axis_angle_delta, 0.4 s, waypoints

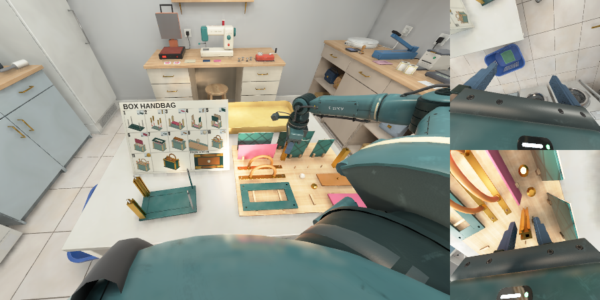R 400 -517 90, 0 0 -100, 74 -67 0, 36. L 475 377 426, 0 0 -100, -61 79 0, 110. Base. Head -29 46. Camera 100 -39 585, 61 -34 -72, -49 -87 0

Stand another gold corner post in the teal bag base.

right position: 0.0 0.0 0.0; rotation: -0.25 0.75 0.61 0.8; gripper: 0.0
left position: 0.0 0.0 0.0
base: 0.0 0.0 0.0
head: 0.1 0.0
